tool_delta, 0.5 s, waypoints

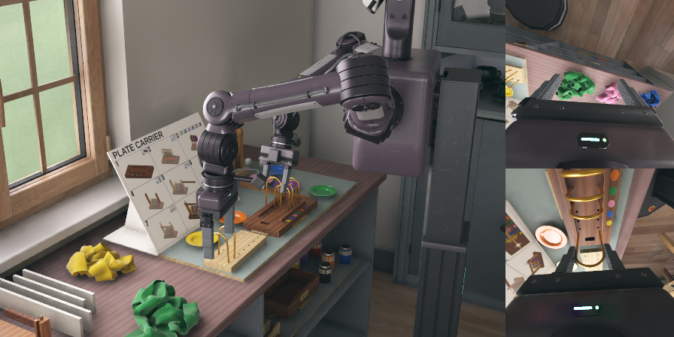R 67 839 1999, -16 94 -29, 87 0 -49, 53. L -68 688 1349, 0 100 0, -31 0 -95, 110. Base. Camera 973, 0 36 93, 100 0 0

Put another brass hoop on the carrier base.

R542499512500501501491 L500500500500500500500 B500500500
